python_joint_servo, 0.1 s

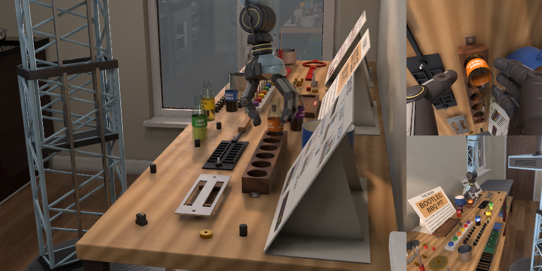R joints -43 66 -13 103 14 1 -10, 654 312 89, 27 -4 -96, 79 57 20, 73, tips 0 -44 176, 30 42 178, 0 52 178, -30 42 178. Torso joints 863. Base. Camera 1930 -724 546, -81 51 -30, 54 84 -3
arm.servo_j([-0.748, 1.151, -0.230, 1.796, 0.247, 0.013, -0.177])
arm.gripper.move(0.073)
arm.move_thumb(0.000, -0.044, 0.176)
arm.move_index(0.030, 0.042, 0.178)
arm.move_middle(0.000, 0.052, 0.178)
arm.move_ring(-0.030, 0.042, 0.178)
torso.move(0.863)
base.move(0.000, 0.000, 0.000)

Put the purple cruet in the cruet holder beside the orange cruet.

arm.servo_j([-0.758, 1.102, -0.235, 1.819, 0.242, 0.046, -0.179])
arm.gripper.move(0.069)
arm.move_thumb(0.000, -0.045, 0.176)
arm.move_index(0.030, 0.042, 0.179)
arm.move_middle(0.000, 0.048, 0.178)
arm.move_ring(-0.030, 0.043, 0.178)
